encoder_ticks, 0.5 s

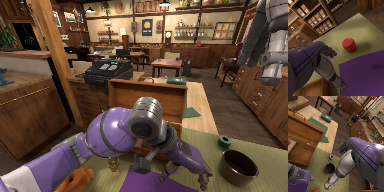R joints 152 23 -63 104 -90 115 -100, 419 -23 429, 0 0 -100, 100 0 0, 96, tips 15 -12 123, 21 106 124, 4 106 125, -13 107 122. L joints 76 34 -40 136 67 -92 9, 379 29 121, 0 0 -100, -38 93 0, 90, tips 15 6 125, 23 -100 126, 6 -99 125, -10 -40 66. Torso joints 358. Base. Head 29 28. Camera 187 44 466, 78 43 -46, 48 -88 0
3774,2308,1332,3235,1021,3359,909,96,15,-12,123,21,106,124,4,106,125,-13,107,122,2910,2437,1598,3591,2815,1001,2149,90,15,6,125,23,-100,126,6,-99,125,-10,-40,66,358,0,0,2048,2374,2362

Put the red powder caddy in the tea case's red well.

3773,2308,1332,3235,1021,3358,909,96,15,-12,123,21,106,124,4,106,125,-13,107,122,2976,2219,1437,3488,2707,994,2182,90,15,6,125,23,-100,126,6,-100,125,-10,-40,66,358,0,0,2048,2374,2362
